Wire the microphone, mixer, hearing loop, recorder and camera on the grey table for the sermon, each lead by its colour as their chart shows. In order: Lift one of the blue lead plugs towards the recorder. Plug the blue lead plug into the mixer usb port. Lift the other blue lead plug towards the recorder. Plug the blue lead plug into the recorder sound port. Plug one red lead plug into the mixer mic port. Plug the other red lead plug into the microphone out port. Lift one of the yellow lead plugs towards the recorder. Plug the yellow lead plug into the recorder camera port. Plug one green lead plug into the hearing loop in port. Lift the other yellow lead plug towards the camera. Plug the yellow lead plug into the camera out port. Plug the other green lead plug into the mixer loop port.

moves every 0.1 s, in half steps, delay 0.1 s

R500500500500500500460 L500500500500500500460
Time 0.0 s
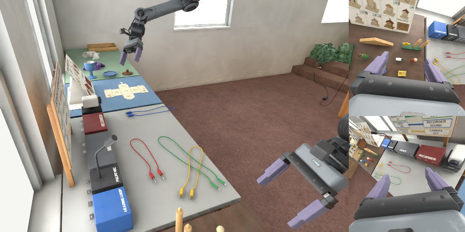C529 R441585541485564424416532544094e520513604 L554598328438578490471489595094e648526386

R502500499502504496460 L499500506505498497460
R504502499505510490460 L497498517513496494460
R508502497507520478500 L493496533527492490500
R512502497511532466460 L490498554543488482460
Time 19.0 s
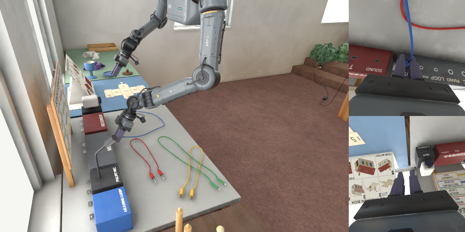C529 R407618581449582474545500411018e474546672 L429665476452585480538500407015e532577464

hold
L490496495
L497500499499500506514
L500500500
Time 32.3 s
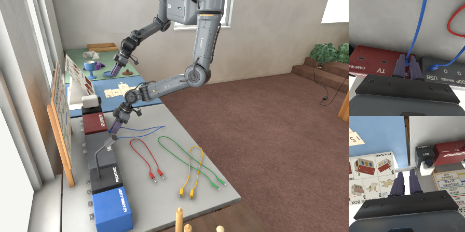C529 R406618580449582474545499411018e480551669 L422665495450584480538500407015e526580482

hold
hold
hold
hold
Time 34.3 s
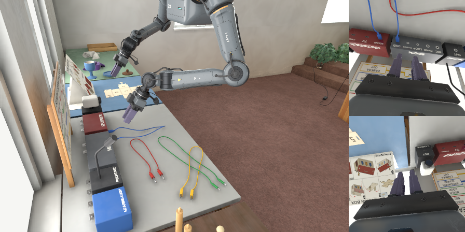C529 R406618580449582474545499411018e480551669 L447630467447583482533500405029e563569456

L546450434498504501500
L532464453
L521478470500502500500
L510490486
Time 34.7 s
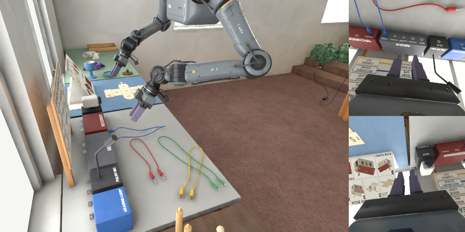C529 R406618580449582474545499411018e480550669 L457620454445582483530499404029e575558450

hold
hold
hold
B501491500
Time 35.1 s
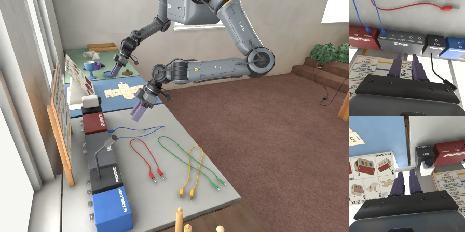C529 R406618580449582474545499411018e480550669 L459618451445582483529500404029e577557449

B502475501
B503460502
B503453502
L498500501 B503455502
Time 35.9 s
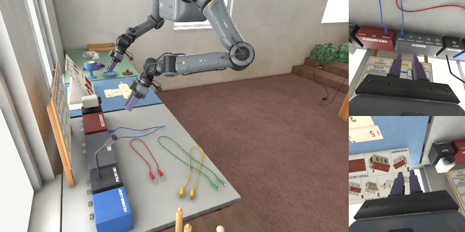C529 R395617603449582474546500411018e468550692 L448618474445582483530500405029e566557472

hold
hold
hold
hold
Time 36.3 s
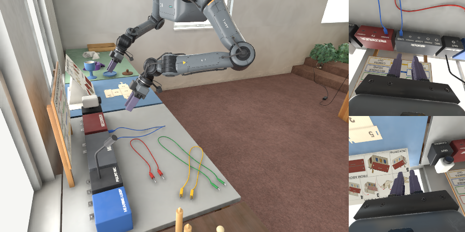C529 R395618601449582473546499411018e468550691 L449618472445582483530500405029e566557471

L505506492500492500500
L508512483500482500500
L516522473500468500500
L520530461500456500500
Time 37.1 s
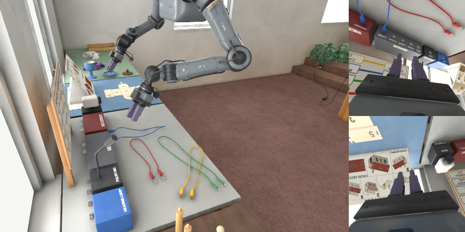C529 R395618601449582473546499411018e468550691 L454626462457583464565501424029e565562479

L537546443500430500500
L537546443500430500500
L538546444500432500500
L536544445501432497500
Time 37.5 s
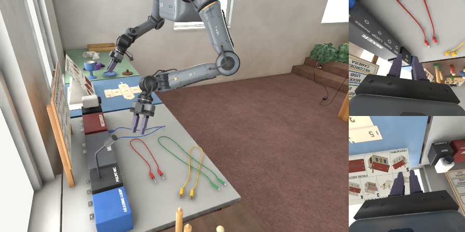C529 R395618601449582473546499411018e468550691 L463637448484583447596501473029e555568480

L536546445501432497500
L534546447500434500500
L534552454500442500500
L530556459500454500500
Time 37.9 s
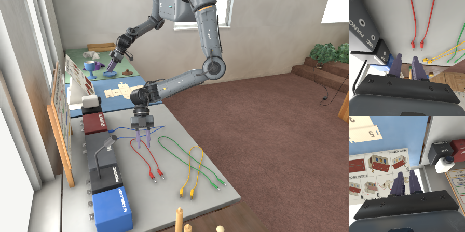C529 R395618601449582473546499411018e468550691 L470646437509583446599500517029e541574483

L521556467500470500500
L517550475500482500500
L511538483500492500500
L505526490500498500500
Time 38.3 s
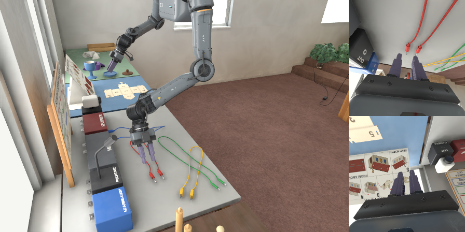C529 R395618601449582473546499411018e468550691 L476660428526584451588500547029e530578490

L502514496
hold
hold
hold
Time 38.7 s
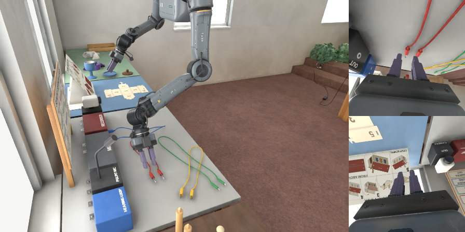C529 R395618601449582473546499411018e468550691 L477663427526584452588500548029e528578491

L501506497
L502514496
L503520493
L505526490
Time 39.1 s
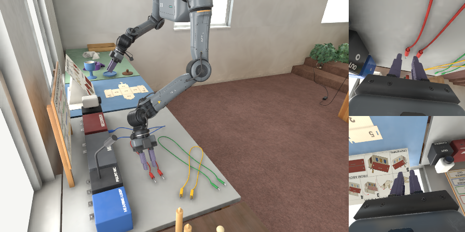C529 R395618601449582473546499411018e468550691 L477665427526584452588500548029e528578492

L505528490500498500500
L505526492
L502520496
L501512497
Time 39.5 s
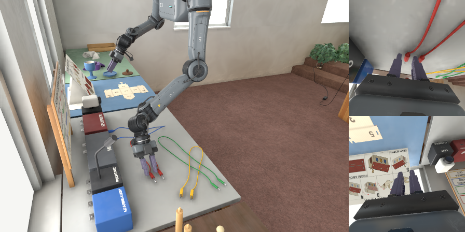C529 R395618601449582473546499411018e468550691 L478671424527583452587500548029e524578492

L502506499
hold
hold
L500500500500500500471
hold
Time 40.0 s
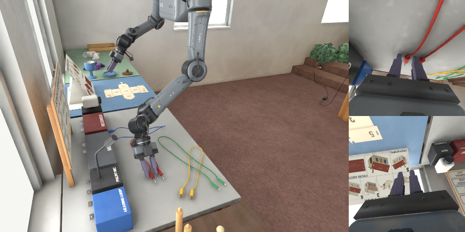C529 R395618601449582473546499411018e468550691 L478672424527583452587500548029e523578492

hold
hold
hold
hold
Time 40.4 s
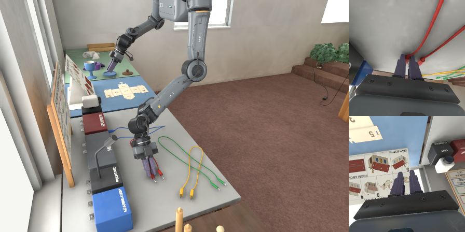C529 R395618601449582473546499411018e468550691 L478672424527583452587500548013e523578492

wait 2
L500488500e514498493
L500474500
L502460499500502500500
L498448501500506500500
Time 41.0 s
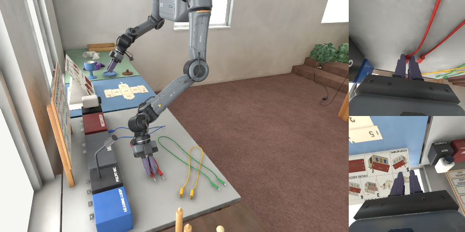C529 R395618602449582473546499411018e468550691 L478671424527583452588500548012e525578491

L495446503500518500500
L491450504500530500500
L488466508500542500500
L483480511500554500500
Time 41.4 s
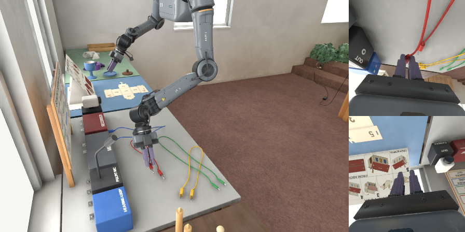C529 R395618601449582473546499411018e468550691 L477658425520584449593500536012e536577489

L482490512500562500500
L480494513500566500500e566482502
L478494514498566501500e563476494
L479494516499566503500e558474491
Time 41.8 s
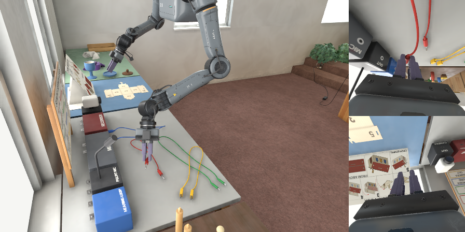C529 R395618602449582473546499411018e468550691 L473655428496584445600499492012e550574490

L479496519501566502500e551472483
L480496520501566502500
L480496520500568500500
L482498519500566500500
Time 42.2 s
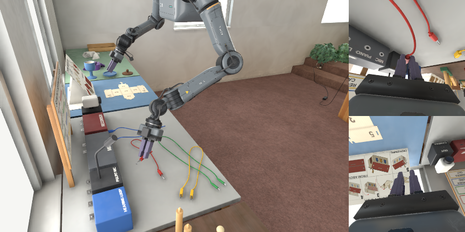C529 R395618601449582473546499411018e468550691 L469654432470583453584500446012e561568486

L480500518503560501500
L477508513503554501500
L470520505500542500500
L463528498500530500500
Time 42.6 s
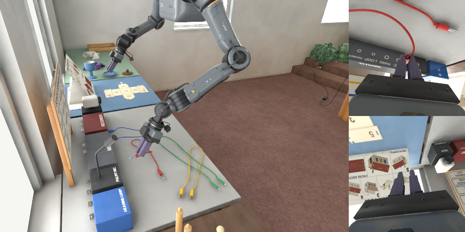C529 R395618601449582473546499411018e468550691 L465654436454583469555500416012e563562476

L462532494500516500500
L466532489500506500500
L477524491
L486512493
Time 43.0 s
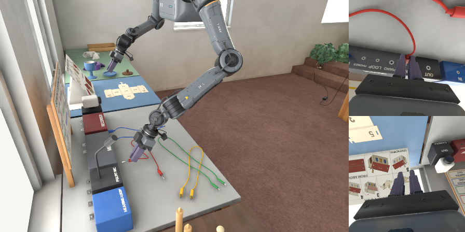C529 R395618601449582473546499411018e468550691 L456661435449583479538500407012e554565473

hold
hold
L500500500
hold
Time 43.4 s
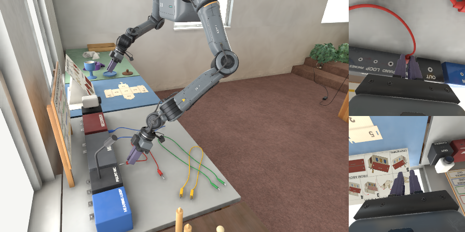C529 R395618601449582473546499411018e468550691 L455663434449583479538500407012e551566473

L499500498
L493500497
L487500494
L484500494
L487500494
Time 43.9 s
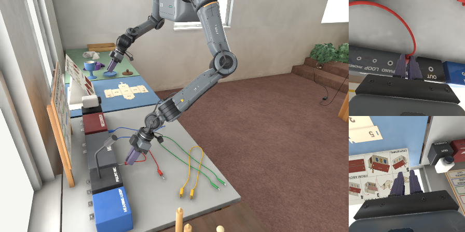C529 R395618601449582473546499411018e468550691 L453663433449583479538500407012e550566472

L492500495
hold
L500500500
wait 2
L496500498
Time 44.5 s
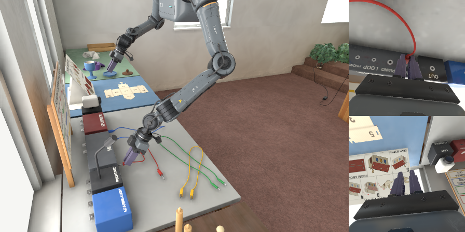C529 R395618601449582473546499411018e468550691 L451663432449583479538500407012e548567472

L493500497
L491498497
L490498495
L487498494
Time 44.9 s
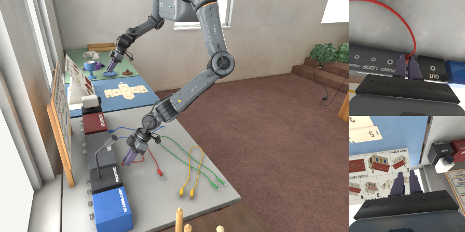C529 R395618601449582473546499411018e468550691 L450663432449583479538500407012e547567472

L486498493
L483498492
L486498493
L484496494
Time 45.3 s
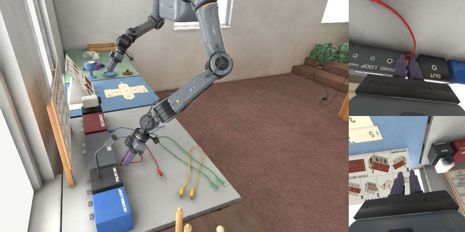C529 R395618602449582473546499411018e468550691 L448663431449584479538500407012e545567472

L480496491
L477494491
L473492489
L471492488
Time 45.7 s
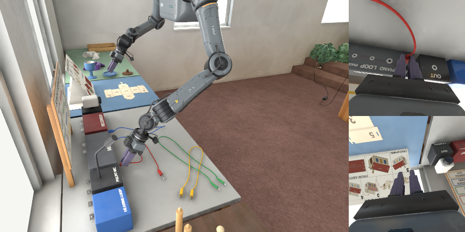C529 R396618602449582473546499411018e468550691 L448663431450584479538500407012e544567471

L467490486
L464490485
L466490484
L476490489
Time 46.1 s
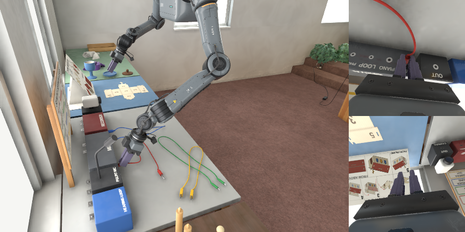C529 R396618602449582473546499411018e468550691 L446663430451585480538499407012e542568471

hold
hold
L487494494
L496498498499500506514
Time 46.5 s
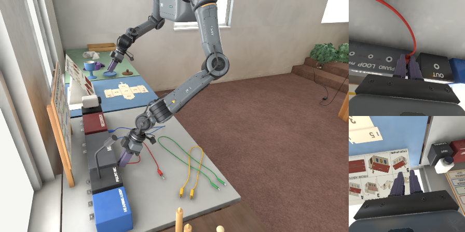C529 R396618602449582473546499411018e468550691 L446663430451585480538500407012e541568471

L497498499499500506500
hold
hold
hold
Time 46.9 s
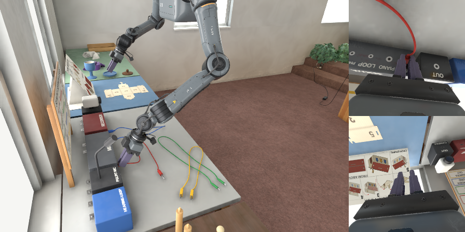C529 R395618602449582473546499411018e468550691 L446663430450584479538500407012e542568471

L500500500
hold
hold
hold
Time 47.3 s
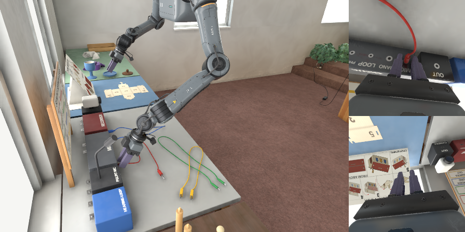C529 R395618601449582473546499411018e468550691 L445663430449583479538500407026e542568471

L504492502
L509480503500498500500
L518468505500494500500
L526462507500490500504
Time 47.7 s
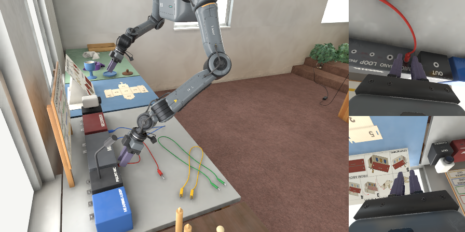C529 R395618601449582473546499411018e468550691 L446661430449583479538500408026e545567471

L533462507500478500500e547490510
L538468506500464500500
L541482504500450500500
L543494503500440500500
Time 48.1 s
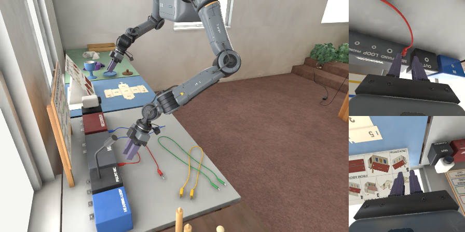C529 R395618601449582473546499411018e468551691 L453653432453583471553500415030e555565474

L543500503500434500500
L543502503500432500500
L545504504500432500500
L547504505499432498500e478516521
